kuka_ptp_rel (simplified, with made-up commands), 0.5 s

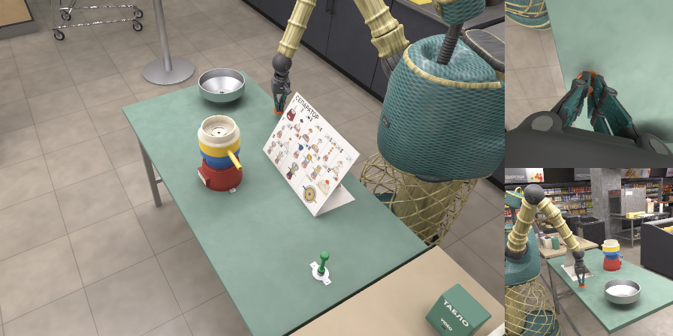R joints 151 28 -5 129 -53 -27 123, 543 -368 67, 0 1 -100, 100 -4 0, 8. Torso joints 542. Base. Camera 939 1122 1192, -12 -69 -71, -98 17 0

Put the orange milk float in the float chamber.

PTP_REL {A1 2.78, A2 -1.38, A3 9.70, A4 -5.24, A5 8.29, A6 -11.06, A7 -0.71}
GRIP(0.0)
SET_torso({t1 1.1})
